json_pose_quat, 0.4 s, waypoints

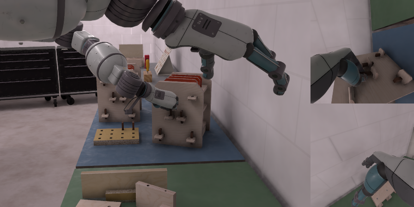R 905 -433 456, 48 51 -72, 73 -69 0, 119, tips 21 -14 152, 34 129 154, 9 130 155. L 861 309 186, 32 81 -50, -93 37 1, 0, tips 27 -46 153, 25 -69 156, 9 -55 78. Base. Camera 704 -1005 565, 7 96 -26, 100 -7 -1
{"right": {"position": [0.905, -0.433, 0.456], "rotation": [0.149, -0.852, -0.365, -0.345], "gripper": 0.119, "thumb": [0.021, -0.014, 0.152], "index": [0.034, 0.129, 0.154], "middle": [0.009, 0.130, 0.155]}, "left": {"position": [0.861, 0.309, 0.186], "rotation": [0.413, -0.482, 0.719, 0.283], "gripper": 0.000, "thumb": [0.027, -0.046, 0.153], "index": [0.025, -0.069, 0.156], "middle": [0.009, -0.055, 0.078]}, "base": [0.000, 0.000, 0.000]}

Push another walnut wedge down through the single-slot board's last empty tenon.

{"right": {"position": [0.904, -0.433, 0.456], "index": [0.034, 0.130, 0.154]}, "left": {"position": [0.861, 0.310, 0.187], "thumb": [0.025, -0.059, 0.148], "index": [0.027, -0.052, 0.150], "middle": [0.009, -0.055, 0.079]}}
